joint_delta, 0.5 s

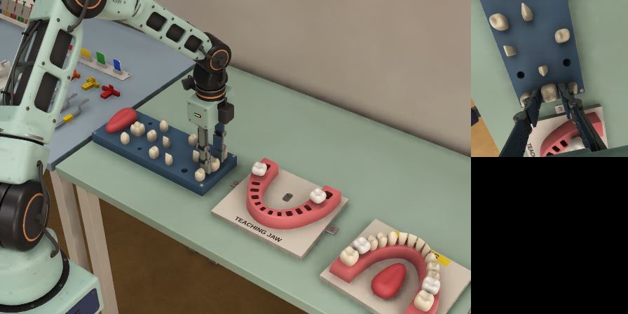R joints -23 47 -29 93 29 47 71, 570 23 56, 0 0 -100, 100 1 0, 37. Torso joints 404. Base. Camera -326 -671 1002, 63 44 -64, 58 -81 1

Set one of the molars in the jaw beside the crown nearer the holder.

R499496498500498503501463 B500500500
